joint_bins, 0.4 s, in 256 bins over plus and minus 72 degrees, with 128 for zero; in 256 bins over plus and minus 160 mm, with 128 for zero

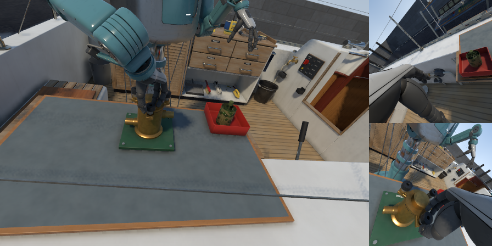R joints 33 50 -28 71 92 -90 -99, 413 -379 175, 1 0 -100, -16 99 0, 34, tips 15 22 124, 24 71 125, 6 71 125. L joints 6 7 -15 143 -4 -107 15, 369 179 285, 0 0 -100, -100 0 0, 96, tips 15 12 123, 21 -106 124, 4 -106 125. Torso joints 375. Base. Camera 721 -654 464, -43 65 -63, 73 66 19

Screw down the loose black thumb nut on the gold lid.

139 122 119 118 121 113 105 58 128 133 128 128 122 128 128 122 128 128 128 128 128 128 128 128 255 128 128 128 128 128 128 128 128 128 128 128 128 128
